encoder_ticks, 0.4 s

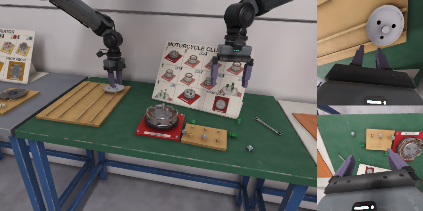R joints -13 57 -36 122 -73 -51 114, 147 -286 222, -11 -2 -99, -17 99 0, 94. L joints 25 29 -62 66 -50 -40 -21, 379 214 75, -1 0 -100, 88 -47 0, 36. Torso joints 756. Base. Camera -579 -187 488, 87 17 -46, 20 -98 3
1901,2691,1641,3438,1217,1466,3344,94,2335,2375,1338,2796,1482,1592,1812,36,756,0,0,2048

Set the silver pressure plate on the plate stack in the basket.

1901,2691,1641,3438,1216,1467,3344,94,2406,2330,1334,2632,1489,1661,1716,36,756,0,0,2048
